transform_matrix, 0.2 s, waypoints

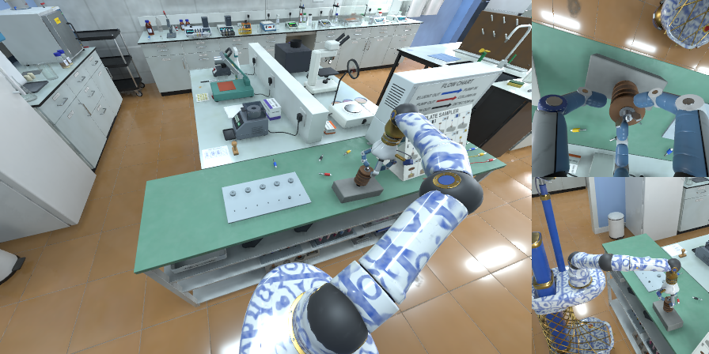R 535 -358 156, 0 -1 -100, 6 100 -1, 43, tips 0 -29 133, 25 14 133, -25 18 133. Base. Camera 19 144 732, 67 -7 -74, -10 -99 0
matrix: -0.998 0.056 -0.001 0.535 0.056 0.998 -0.009 -0.358 0.000 -0.009 -1.000 0.156; gripper: 0.043; thumb: 0.000 -0.029 0.133; index: 0.025 0.014 0.133; middle: -0.025 0.018 0.133
base: 0.000 0.000 0.000

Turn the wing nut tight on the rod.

matrix: -0.974 0.228 0.000 0.509 0.228 0.974 -0.008 -0.365 -0.002 -0.008 -1.000 0.156; gripper: 0.042; index: 0.024 0.014 0.132; middle: -0.026 0.012 0.133
